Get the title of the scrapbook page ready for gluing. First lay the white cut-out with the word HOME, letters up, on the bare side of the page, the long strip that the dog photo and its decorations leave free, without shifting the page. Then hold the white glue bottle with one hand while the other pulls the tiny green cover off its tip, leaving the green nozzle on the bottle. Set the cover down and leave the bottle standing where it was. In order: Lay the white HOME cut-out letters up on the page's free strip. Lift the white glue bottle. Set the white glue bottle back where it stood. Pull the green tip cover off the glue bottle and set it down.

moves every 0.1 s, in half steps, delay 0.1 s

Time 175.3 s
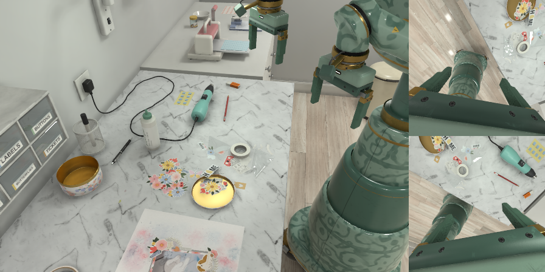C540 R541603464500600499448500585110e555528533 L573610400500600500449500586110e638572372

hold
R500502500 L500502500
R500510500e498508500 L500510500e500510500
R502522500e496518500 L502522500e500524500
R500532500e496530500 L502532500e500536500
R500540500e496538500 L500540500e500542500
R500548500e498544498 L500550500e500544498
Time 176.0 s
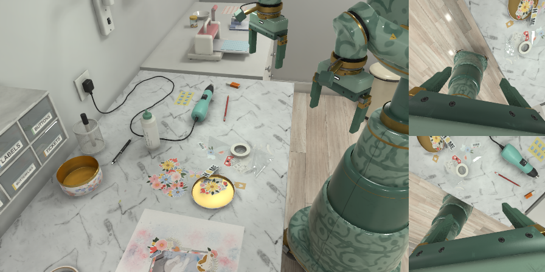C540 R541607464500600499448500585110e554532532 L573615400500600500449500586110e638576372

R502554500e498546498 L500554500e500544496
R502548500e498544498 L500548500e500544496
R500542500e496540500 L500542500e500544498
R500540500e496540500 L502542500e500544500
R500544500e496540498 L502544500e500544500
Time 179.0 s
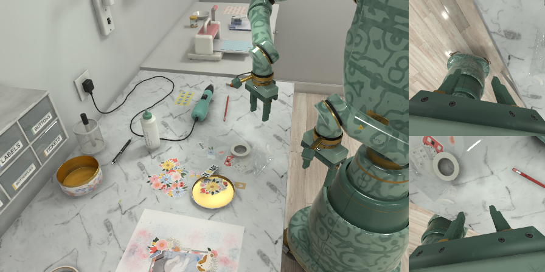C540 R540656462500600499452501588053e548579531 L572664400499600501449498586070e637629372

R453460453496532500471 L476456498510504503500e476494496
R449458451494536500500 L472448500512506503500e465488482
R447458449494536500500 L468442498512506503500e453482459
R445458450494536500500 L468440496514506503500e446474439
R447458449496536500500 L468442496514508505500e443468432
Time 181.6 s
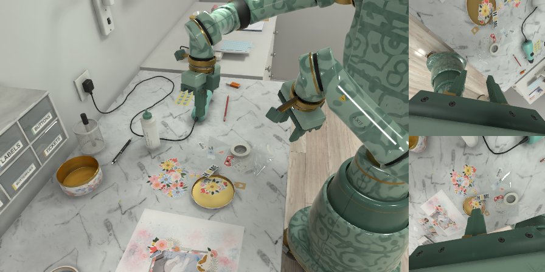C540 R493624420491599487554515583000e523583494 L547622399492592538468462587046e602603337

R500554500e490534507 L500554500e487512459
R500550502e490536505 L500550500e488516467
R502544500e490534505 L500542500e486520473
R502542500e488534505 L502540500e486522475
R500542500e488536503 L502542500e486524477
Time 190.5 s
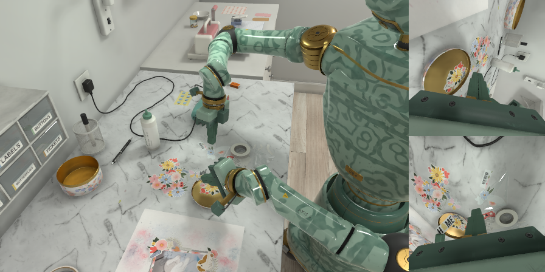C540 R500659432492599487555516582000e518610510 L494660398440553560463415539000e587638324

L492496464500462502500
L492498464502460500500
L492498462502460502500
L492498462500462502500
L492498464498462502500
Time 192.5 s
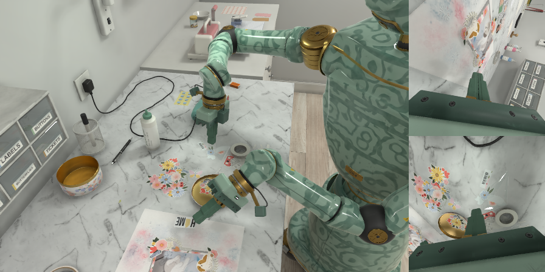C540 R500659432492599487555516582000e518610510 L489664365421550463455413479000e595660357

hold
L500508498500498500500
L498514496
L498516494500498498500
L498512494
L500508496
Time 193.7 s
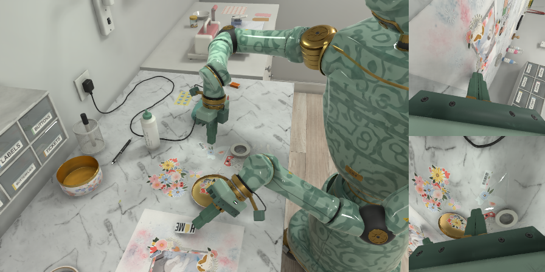C540 R500659432492599487554516582000e518610511 L488667364422550462455414478000e595661357

R488496507503494510540 L502498502500500500514
R485494511503492512535 L510492505
R483494513505490514500 L521484511
R479492513505488516500 L525470516496504500500
R477492512505488518500 L526462522492508499500e506504502
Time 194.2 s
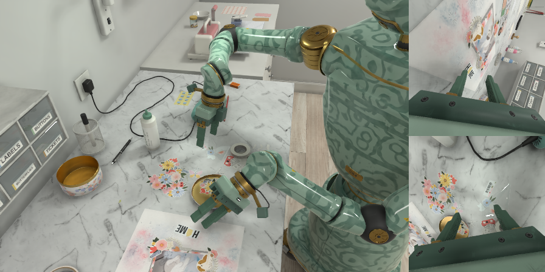C540 R496658435482598489546518587075e519609512 L491665365422550462454414479043e596662358

R477492514503488518500 L516460527484516497500
R479492513503488518500 L504462528478524495500
R479492513505488518500 L498464528476530494500
R479492511505488518500 L498466528476532494500
R477492514505488518500 L498466528476530494500
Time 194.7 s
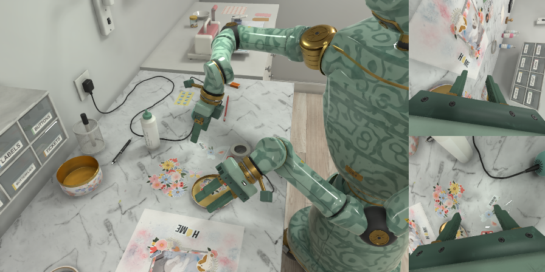C540 R489656438468594490533521592075e521609514 L493655373417548470449414503043e596661356

R477492514505488518500 L498468530476530494500e480480475
R479492513505488518500 L496466530476530494500
R479492511505488518500 L496468528476530494500
R477490514505488518500 L498466528476532494500
R477490514503488518500 L500466528476532494500
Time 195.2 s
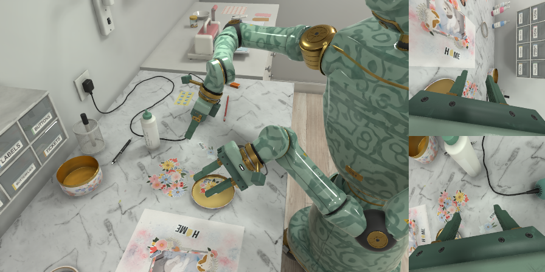C540 R484654441456589490520521596075e523608517 L493648379414547481449420533043e591656351

R479492511503488518500 L500468528476530494500
R479492513505488518500 L498468530476530494500e475468480
R479490513505488518500 L498468530476530494500
R479490511505488518500 L498468528476530494500
R479490511505486518500 L500468528476530494500
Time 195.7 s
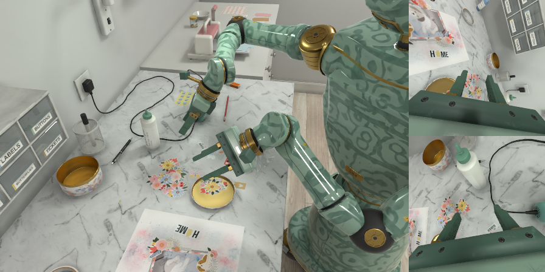C540 R478652445443581488507519598075e527606521 L492640387413549494459434563043e585649346

R479490513505486518500 L500468528476532494500
R479490513503488518500 L500468528476532494500
R479490511503488518500 L500468528476530494500
R479490511505488518500 L500468528476530494500e476454494
R479490511505488518500 L500468530476530494500e476452494
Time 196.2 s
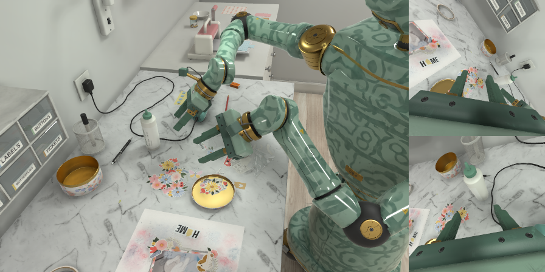C540 R471649448432571484491514599075e531604525 L492631395416554507478455587043e579640344

R481490511503488518500 L502470530476530494500
R481492511503488518500 L502470528476530494500
R479490511505488518500 L500468526476530494500
R481490511505488518500 L502468526476530494500
R483490511503488518500 L502468528476530494500
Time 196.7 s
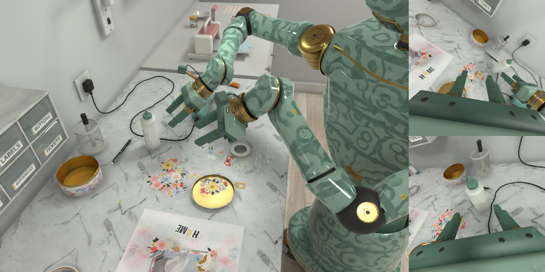C540 R466647451423560479478507597075e535601528 L492623402423562516502477597043e573628344

R485490511503490516500 L502468528476530494500
R487492509503492512500 L502470526478530493500
R490494505503494510500 L501474522480526495500e486448505
R492494505503494508500 L501480518484520497500e490450499
R494496504502496506500 L501484510490514497500e494462498
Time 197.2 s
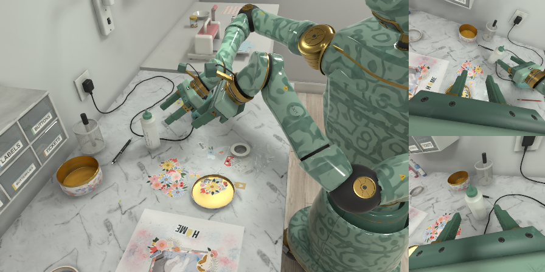C540 R462646453419552474471502596075e537599530 L492617409430569521524495597043e568615347

L502492506494508498500e496480498
R500498500 L502496502498502500500e500496498
hold
hold
hold
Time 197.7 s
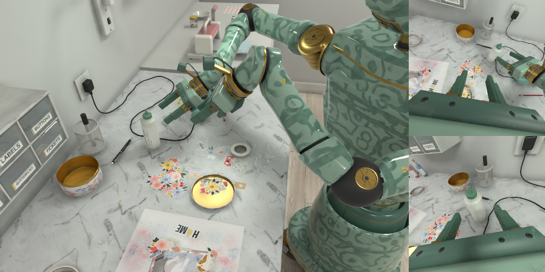C540 R461645453418550473469500595075e538599530 L492615410433571521531500595043e567610347

hold
R489510493500498500489
R479522485
R467536480
R461542479
R457546481
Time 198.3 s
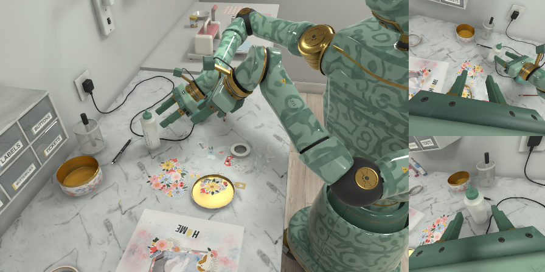C540 R458648451418551473468500595064e534603528 L492615410433571521530500595043e567610347

R457546485
R463536488
R473526492
R486512495
hold
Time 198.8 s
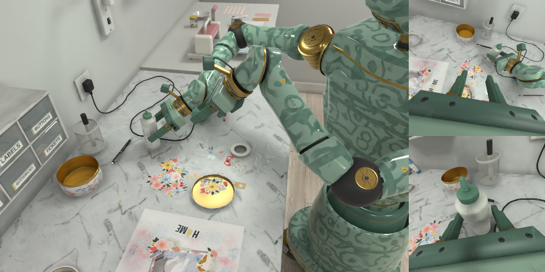C540 R447660447418551473468500595064e528611521 L492615410433571521530500595043e567610347

hold
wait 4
R502498502
hold
R502498500
hold
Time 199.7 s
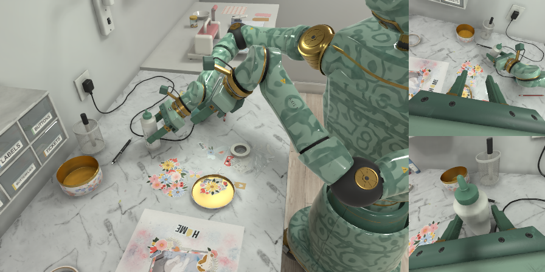C540 R446661447418550473468500595064e527611521 L492615410433571521530500595043e567610347

R502498500500500502494
hold
R500498500500500500494
hold
R502498500500500500494
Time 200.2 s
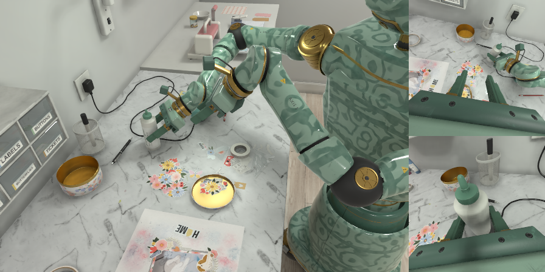C540 R446660447418550473469500595052e527611521 L492615410433571521530500595043e567610347

R502498500
R502498500500500500494
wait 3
R500484500 L500500500500500500483
R504468498 L496504500
R517456483500492500500 L494506502
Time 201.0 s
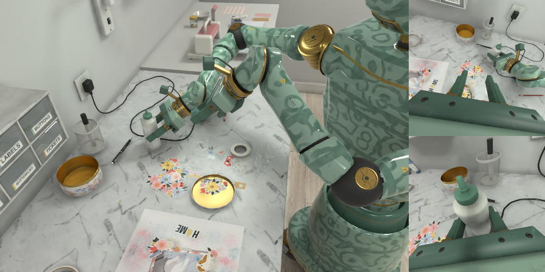C540 R446660446418550473468500595049e527611521 L492615410433571521530500595028e567610347

R532454466500484500500 L494508502
R549468447498476500500 L492508505
R560486432498468502500 L490510505
R567496427500464502500 L488514505
R569498427500464500500 L488514505
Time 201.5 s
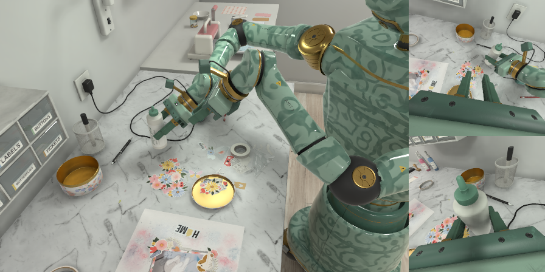C540 R454652438422550462456500590049e528609522 L490617411433571521530500595026e567611348

R569498425500466500500e489500491 L488514503
R567500427500466500500e487504487 L488512503
R564498432500466500500 L490510503
R558500442500470498500 L494506502
R545496457498478500500 L496502502
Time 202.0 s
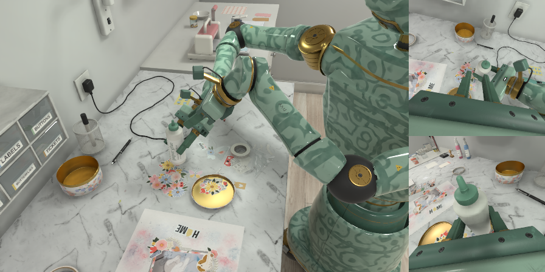C540 R471652419437550440431499572049e526610520 L486621412433571521530500595026e567612351

R530498472498486500500 L498502502
R515498485
hold
hold
hold
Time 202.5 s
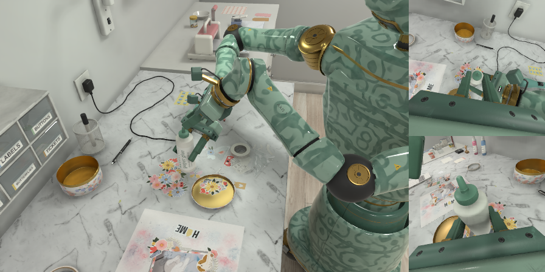C540 R479652410447550431421500561049e524612518 L485622412433571521530500595026e567612351

L492508507e498490500
L485518513e498484504
L481524513e497490512
L481524511e499500516
L483522509
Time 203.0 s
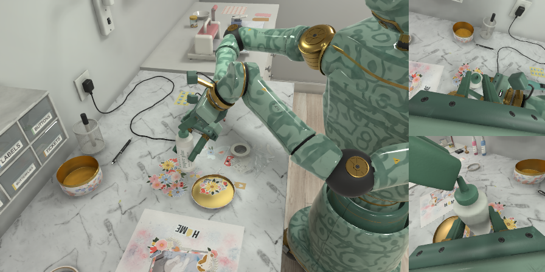C540 R479652411447550431421500562049e525612518 L482626415433571521530500595026e567610353

R502498500 L486516507
L494508502
hold
hold
L502498500500500500491
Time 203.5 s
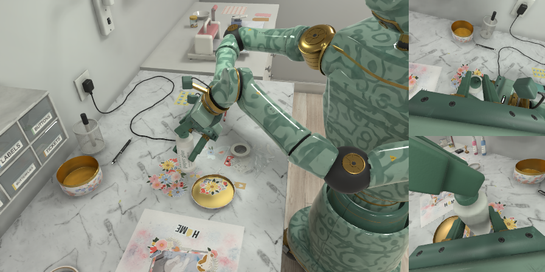C540 R479652410447550431421500561049e525612518 L479629415433571521530500595026e566611355

hold
L500498500500500500493
hold
L502498500500500500496
hold
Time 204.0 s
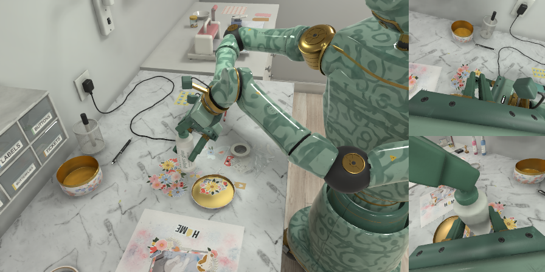C540 R479652410447550432421500562049e524612518 L479629415433571521530500595008e566611355

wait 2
L500498502500500500497
hold
R502498500500498500500 L502494502
L502488500
L502482500
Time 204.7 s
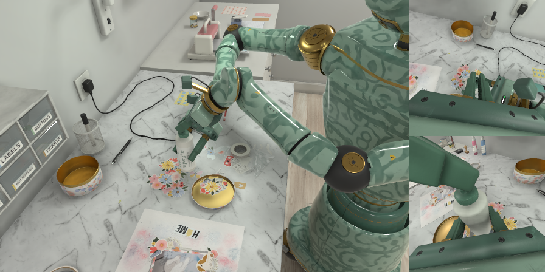C540 R479652411447550431421500561049e525612518 L479629416433571521530500595008e566611356

L502480500
L502476502
L502472502500500502497e498476496
L502474500e497470492
L500480498e498474494
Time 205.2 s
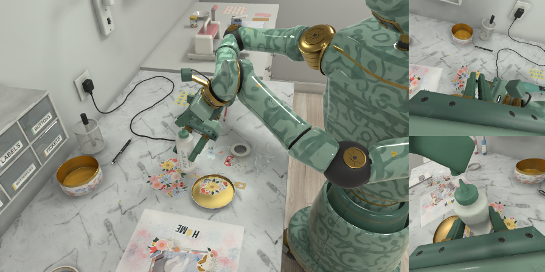C540 R479652410447550431421500561049e525612518 L479624416433571521530500595008e566607356

hold
L500496500
hold
hold
R489496515500508500500 L501514490
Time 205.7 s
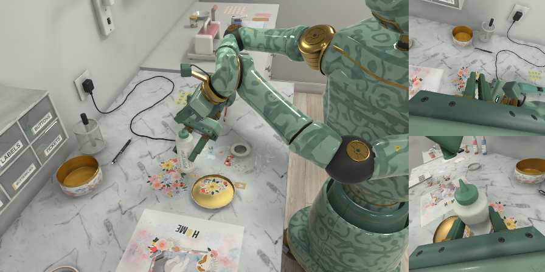C540 R479652410447550431421500561049e525612518 L479621416432571521530500595008e566604355

R472498530500516500500 L499534478
R453498551500524500500 L494558462
R438498566500532500500 L491576452
R429498579500536502500 L490590445
R425498581500538502500 L490594443
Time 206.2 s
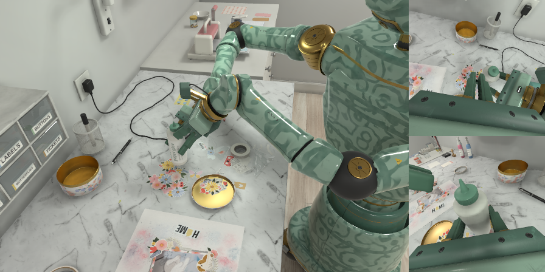C540 R470652420437550441432501573049e527610520 L478632409432570521530500595008e567611349

R425498583500540500500 L490594441
R427498583500540500500 L490592441
R433504579502538500500 L492590444e518538475
R442512568502532500500 L493582448
R465522540500520502500 L493562460
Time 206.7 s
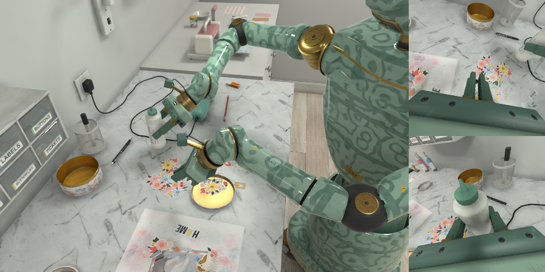C540 R451652441421550465460500592049e528609522 L475657394432571522530500595008e572624342

R487528517500508502500 L496540474
R500520504 L499518486
hold
hold
L502498500
